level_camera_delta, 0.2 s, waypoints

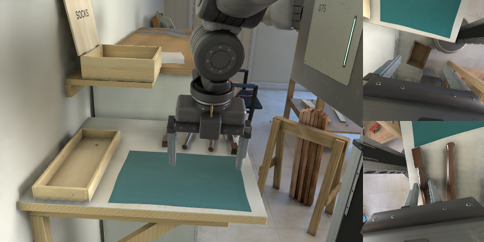R 182 455 966, 24 90 -37, -97 24 -3, 25. L 56 289 504, 1 99 17, 100 0 -6, 110. Base. Camera 481, 1 39 92, 100 -4 0

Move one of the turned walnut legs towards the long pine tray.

R501506499500500500475 L501500500 B500500500
